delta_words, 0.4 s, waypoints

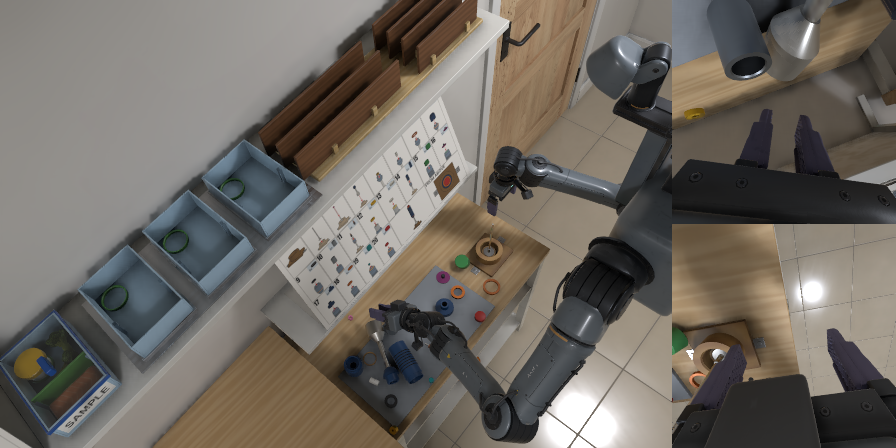R 277 1571 985, 0 100 0, 68 0 73, 94. L -134 1581 640, -71 54 45, -70 -49 -52, 28. Base. Camera 1694, -14 85 51, 99 16 0

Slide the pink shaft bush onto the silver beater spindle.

R right 0 L left 47 down 9 near 25 tipaway 7 ccw 10 tipright 23 open 1
